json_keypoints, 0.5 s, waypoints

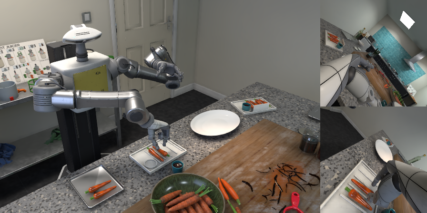R 735 -70 53, 21 -2 -98, 8 100 0, 10, tips 16 33 134, 16 71 135, 7 48 70, -11 45 62. L 520 215 236, 63 -77 -8, -77 -64 5, 104, tips 9 10 133, 25 -112 135, 6 -113 135, -11 -113 131. Base. Camera 1385 -763 777, -60 63 -49, 72 69 1
{"right": {"points": [710.3, -67.4, 170.7, 733.9, -85.2, 53.4, 736.4, -54.8, 53.3], "thumb": [15.7, 32.8, 133.5], "index": [16.1, 70.6, 135.1], "middle": [7.0, 48.3, 69.8], "ring": [-11.1, 45.4, 62.3]}, "left": {"points": [444.4, 307.1, 244.8, 472.8, 175.3, 238.6, 567.9, 254.1, 232.4], "thumb": [8.8, 9.9, 133.1], "index": [24.9, -112.5, 134.8], "middle": [6.5, -112.5, 135.3], "ring": [-11.4, -113.3, 131.3]}, "base": [0.0, 0.0, 0.000]}

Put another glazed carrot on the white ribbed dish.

{"right": {"points": [717.5, -165.6, 205.6, 716.9, -183.6, 85.9, 733.7, -157.6, 85.9], "thumb": [15.5, 31.0, 134.1], "index": [16.3, 69.6, 135.2], "middle": [7.1, 46.6, 76.6], "ring": [-11.1, 43.7, 70.9]}, "left": {"points": [443.8, 306.6, 245.3, 472.2, 174.7, 239.0, 567.3, 253.6, 232.9]}, "base": [-0.1, 0.0, 0.000]}
